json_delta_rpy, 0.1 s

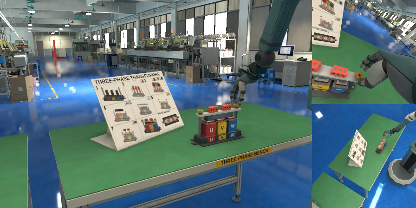R 198 -457 165, 20 -1 -98, -1 -100 1, 31, tips 11 23 124, 24 68 125, 6 69 125. Base. Camera 689 616 416, -11 -97 -23, -99 11 -1

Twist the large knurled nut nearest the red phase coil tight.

{"arm": {"position": {"x": 12.4, "y": -6.5, "z": 6.7}, "rotation": {"roll": -0.8, "pitch": 1.4, "yaw": 3.2}, "grip": 0.45, "thumb": {"thumb_x": 0.5, "thumb_y": 1.7, "thumb_z": 0.1}}}
